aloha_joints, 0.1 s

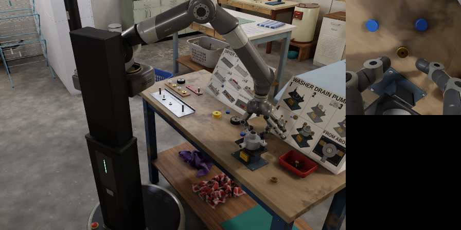R joints 73 57 9 87 -24 43 6, 304 -558 71, 0 0 -100, 27 -96 0, 41, tips 0 -33 175, 30 124 157, 0 31 178, -30 124 157. Torso joints 924. Base. Camera -867 -898 866, 70 49 -51, 56 -83 -2
[1.272, 0.992, 0.161, 1.522, -0.418, 0.751, 0.100, 0.27, 0.000, -0.033, 0.175, 0.030, 0.124, 0.157, 0.000, 0.031, 0.178, -0.030, 0.124, 0.157, 0.924, 0.000, 0.000, 0.000]

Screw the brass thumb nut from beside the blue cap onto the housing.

[1.269, 1.017, 0.155, 1.513, -0.412, 0.732, 0.112, 0.27, 0.000, -0.033, 0.175, 0.030, 0.124, 0.157, 0.000, 0.031, 0.178, -0.030, 0.124, 0.158, 0.924, 0.000, 0.000, 0.000]
